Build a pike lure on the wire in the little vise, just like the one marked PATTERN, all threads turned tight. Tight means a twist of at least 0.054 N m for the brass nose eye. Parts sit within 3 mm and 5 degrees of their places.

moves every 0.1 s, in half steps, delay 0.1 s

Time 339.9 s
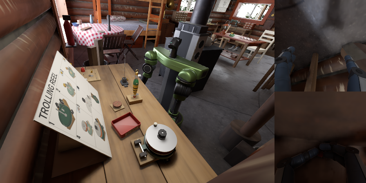C536 R485825610564574522561469427005t500488630i512507630m488513631e523726556 L590746371492596474597501474126t500575645i512426647m488426647e607728462

R494482497499500501500
R492478494499500504500
R489478491496500510500
R483480489494500514500
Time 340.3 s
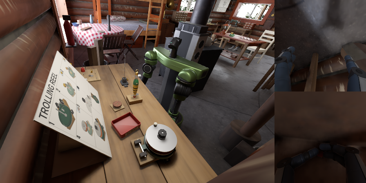C536 R484822610563575521561469427005t500488630i512507630m488513631e524726555 L590746371492596474597501474126t500575645i512426647m488426647e607728462

R480482486493500518500
R480482486491500520500
R483484489493500518500
R487488493494500514500
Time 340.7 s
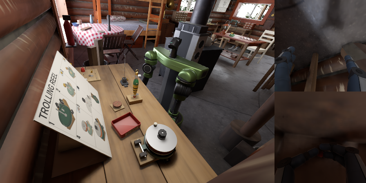C536 R481819608555582518565473429005t500488630i512507630m488513631e531728552 L590746371492596474597501474126t500575645i512426647m488426647e607728462

hold
R497496497
hold
hold
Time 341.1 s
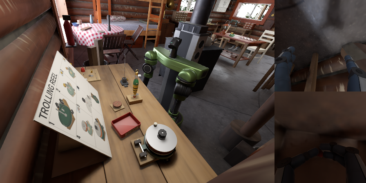C536 R479818607551585517566474429005t500488630i512507630m488513631e532728551 L590746371492596474597501474126t500575645i512426647m488426647e607728462

hold
R500500500t500502499i500497501
Ri500505503
hold
Ri500505503
Ri500505502
Ri500504502
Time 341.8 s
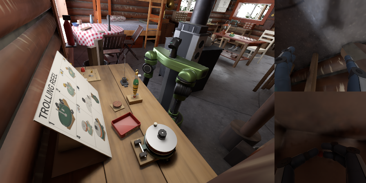C536 R479818607551585517566474429007t500488630i512511633m488513631e532728551 L590746371492596474597501474126t500575645i512426647m488426647e607728462

Ri500504502
hold
hold
R499490499500502500500
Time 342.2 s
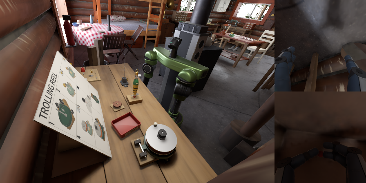C536 R479818607551585517566474429009t500488630i512515635m488513631e532728551 L590746371492596474597501474126t500575645i512426647m488426647e607728462

R499480499
R496460496500504500500
R494444494500506500500
R493430493500508500500
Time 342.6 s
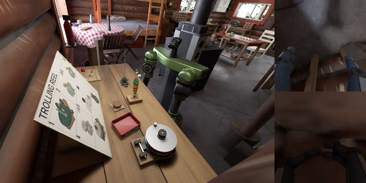C536 R479813606551585516565474428009t500488630i512515635m488513631e534728551 L590746371492596474597501474126t500575645i512426647m488426647e607728462

R494422491500510500500
R493418490500510500500
R492412489500512500500
R490408487500514500500
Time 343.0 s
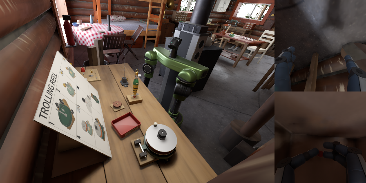C536 R478800605551585513561475424009t500488630i512515635m488513631e536728549 L590746371492596474597501474126t500575645i512426647m488426647e607728462

R490404484499516499500
R489400483499518499500
R487398482499518499500
R486396480500520500500
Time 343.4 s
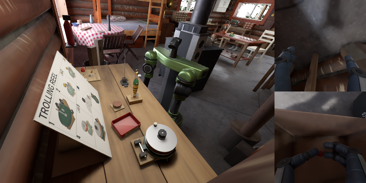C536 R476783602552585508553475419009t500488630i512515635m488513631e535728549 L590746371492596474597501474126t500575645i512426647m488426647e607728462

R485396479500520500500
R486404480499518499500
R489416483499516499500
R493436487500512497500
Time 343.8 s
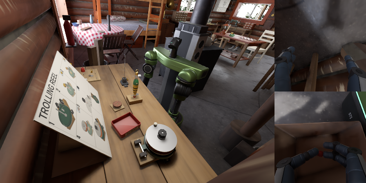C536 R474769598552585503545475414009t500488630i512515635m488513631e533728550 L590746371492596474597501474126t500575645i512426647m488426647e607728462

R494456491500510497500
R499476496
R499488499500502500500
hold
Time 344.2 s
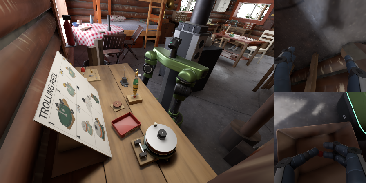C536 R473761597553585500540475412009t500488630i512515635m488513631e529728552 L590746371492596474597501474126t500575645i512426647m488426647e607728462

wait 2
R500498500 L500498500
R500494500 L500494500
R500486500e500486500 L500486500e500486500
R500478500e500476500 L501478501e501476501
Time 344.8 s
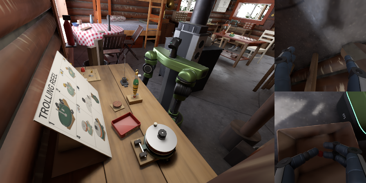C536 R473761597553585500541475412009t500488630i512515635m488513631e529727552 L590745371492596474597501474126t500575645i512426647m488426647e606728462

R501468501e500466500 L501468501e501466501
R501462501e500460500 L501462501e501460501
R501454501e500454500 L501454499e500454500
R500446500e500448500 L501446499e499448499
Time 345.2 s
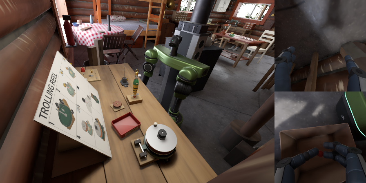C536 R473756597553585500541475412009t500488630i512515635m488513631e529721552 L590740371492596474597501474126t500575645i512426647m488426647e607722462

R501438499e499446501 L501440499e499446496
R501434499e499446501 L500434500e499446496
R500436500e499446501 L501436501e499446496
R500442500e499446501 L501442501e499446499
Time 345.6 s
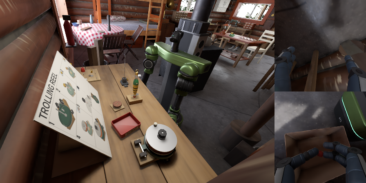C536 R473747597553585500541475412009t500488630i512515635m488513631e529714552 L590731371492596474597501474126t500575645i512426647m488426647e606715461

R501446501e499446501 L501448501e500446500
R503446500e500446500 L500448500e500446500
R503446500e500446500 L500446500e500446500
R500444500e500446500 L500444500e500446500
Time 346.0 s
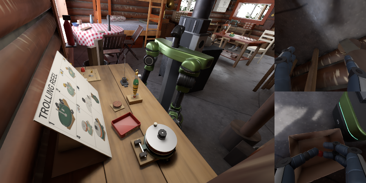C536 R473736597553585500541475412009t500488630i512515635m488513631e529703552 L590720371492596474597501474126t500575645i512426647m488426647e606704461

R500444500e499446501 L501444501e500446500
R500444500e499446501 L501446501e500446500
R500444500e500446500 L503444500e500446500
R501446501e500446500 L501446499e500446500
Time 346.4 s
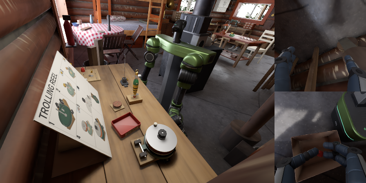C536 R473727597553585500541475412009t500488630i512515635m488513631e529694552 L590711371492596474597501474126t500575645i512426647m488426647e606695461

R501446501e500446500 L501448499e500446500
R503448500e500446500 L500450500e501446501
R501444499e500446500 L501446501e500446500
R501444499e500446500 L501444501e500446500
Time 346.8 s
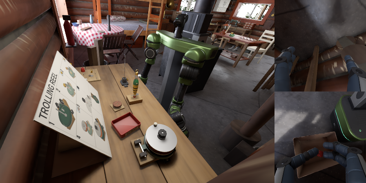C536 R473718597553585500541475412009t500488630i512515635m488513631e529685552 L590702371492596474597501474126t500575645i512426647m488426647e606686461

R500444500e499446501 L501444501e500446500
R501446501e500446500 L500446500e500446500
R501444501e499446501 L500444500e500446500
R501446501e500446500 L500446500e500446500
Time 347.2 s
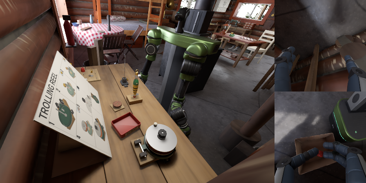C536 R473709597553585500541475412009t500488630i512515635m488513631e529676552 L590693371492596474597501474126t500575645i512426647m488426647e606677461

R500446500e500446500 L503446500e500446500
R500444500e499446501 L503446500e500446500
R500444500e500446500 L503446500e500446500
R503446500e500446500 L501448501e501446501
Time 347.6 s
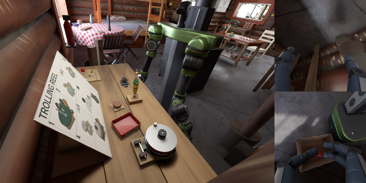C536 R473700597553585500541475412009t500488630i512515635m488513631e529667552 L590684371492596474597501474126t500575645i512426647m488426647e606668461

R503446500e500446500 L500446500e500446500
R503446500e500446500 L501446501e500446500
R500444500e499446501 L500444500e499446499
R500444500e499446501 L501444501e500446500
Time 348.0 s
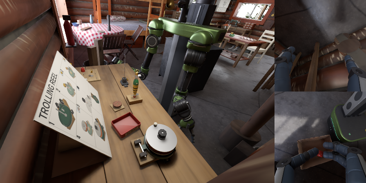C536 R473691597553585500541475412009t500488630i512515635m488513631e529658552 L590675371492596474597501474126t500575645i512426647m488426647e606659461

R500444500e499446501 L503446500e500446500
R501446501e500446500 L503446500e500446500
R501446501e500446500 L503446500e500446500
R503446500e500446500 L500446500e500446500
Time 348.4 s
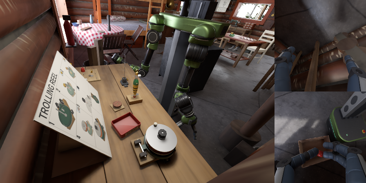C536 R473682597553585500541475412009t500488630i512515635m488513631e529649552 L590666371492596474597501474126t500575645i512426647m488426647e606650461

R503448500e500446500 L500448500e500446500
R503448500e500446500 L500448500e500446500
R500446500e500446500 L501446501e500446500
R500444500e499446501 L501446501e500446500
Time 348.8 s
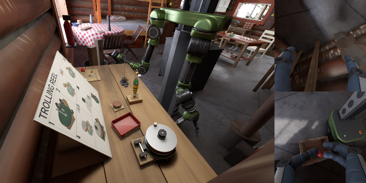C536 R473674597553585500541475412009t500488630i512515635m488513631e529642552 L590658371492596474597501474126t500575645i512426647m488426647e606643461

R500446500e500446500 L503448500e501446501
R503454500e501446499 L503454500e501446504
R503462500e503450500 L503462500e503450506
R503470500e503462500 L501470501e501462504
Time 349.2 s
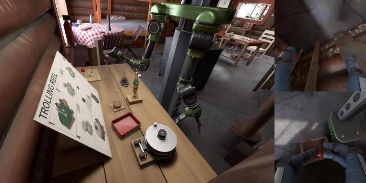C536 R473665597553585500541475412009t500488630i512515635m488513631e529631552 L590649371492596474597501474126t500575645i512426647m488426647e606632462

R501478501e500474500 L501478501e501474501
R501486501
hold
hold
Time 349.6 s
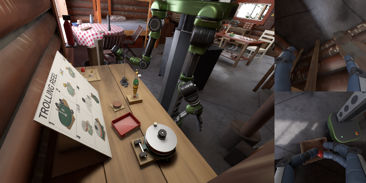C536 R473662597553585500541475412009t500488630i512515635m488513631e529628552 L590646371493596474597501474126t500575645i512426647m488426647e607628462

hold
hold
R500496500 L501496499
R500488500e499490501 L501490499e499490499
R500480500e500480500 L501480499e500480500
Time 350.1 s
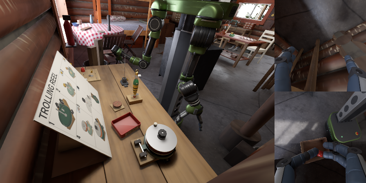C536 R473661597553585500541475412009t500488630i512515635m488513631e529627552 L590645371492596474597501474126t500575645i512426647m488426647e607628462

R503468500e500468500 L501470501e500468500
R503460500e500460500 L501460501e501460501
R503450500e500452500 L501450501e500452500
R501440501e499446501 L503440500e500448497
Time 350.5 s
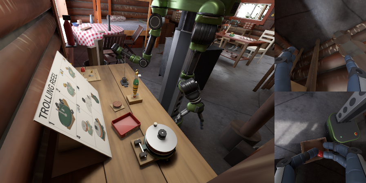C536 R473656597553585500541475412009t500488630i512515635m488513631e529623552 L590640371492596474597501474126t500575645i512426647m488426647e607624462

R501432501e496444501 L503432500e497446494
R501436501e497446500 L503436500e499446496
R503438500e499446501 L501440501e499446496
R501442499e499446501 L501444501e499446499
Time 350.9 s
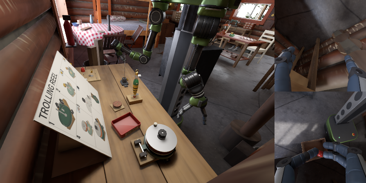C536 R473646597553585500541475412009t500488630i512515635m488513631e529614552 L590630371492596474597501474126t500575645i512426647m488426647e606615461

R501444499e499446501 L501444501e500446500
R500446500e500446500 L503446500e500446500
R501446501e500446500 L503446500e500446500
R501448501e500446500 L503448500e500446500
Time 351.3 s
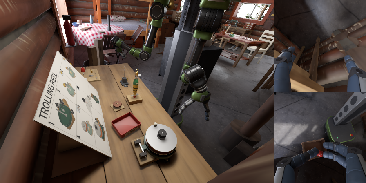C536 R473635597553585500541475412009t500488630i512515635m488513631e529603552 L590619371492596474597501474126t500575645i512426647m488426647e606604461

R503444500e500446500 L501446501e500446500
R503446500e500446500 L501446501e500446500
R503446500e500446500 L501446501e500446500
R503446500e500446500 L503446500e500446500
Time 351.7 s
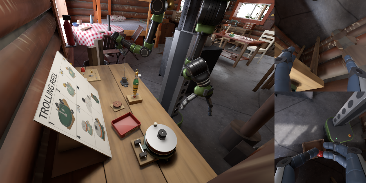C536 R473626597553585500541475412009t500488630i512515635m488513631e529594552 L590610371492596474597501474126t500575645i512426647m488426647e606595461

R503446500e500446500 L503446500e500446500
R501444501e499446501 L503444500e500446500
R501444501e499446501 L501446501e500446500
R501444501e499446501 L501444501e500446500
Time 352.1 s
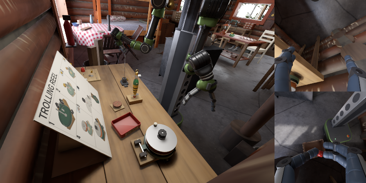C536 R473618597553585500541475412009t500488630i512515635m488513631e529587552 L590602371492596474597501474126t500575645i512426647m488426647e606588461

R503446500e500446500 L501448501e500446500
R503446500e500446500 L503446500e500446500
R503446500e500446500 L503446500e500446500
R503446500e500446500 L503446500e500446500
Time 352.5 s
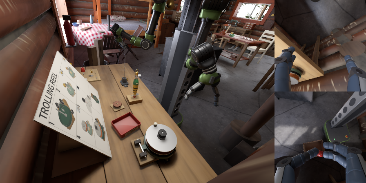C536 R473608597553585500541475412009t500488630i512515635m488513631e529576552 L590592371492596474597501474126t500575645i512426647m488426647e606577461

R501444501e499446501 L501444501e500446500
R501446501e500446500 L501448501e500446500
R501444501e499446501 L501446501e500446500
R503446500e500446500 L503446500e500446500
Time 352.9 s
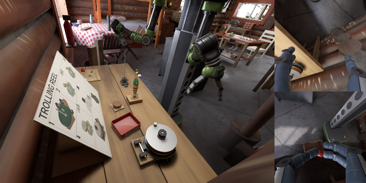C536 R473600597553585500541475412009t500488630i512515635m488513631e529569552 L590585371492596474597501474126t500575645i512426647m488426647e606570461

R503444500e500446500 L503446500e500446500
R503446500e500446500 L503446500e500446500
R503450500e500446500 L503452500e501446501
R503458500e501446499 L503458500e503446506
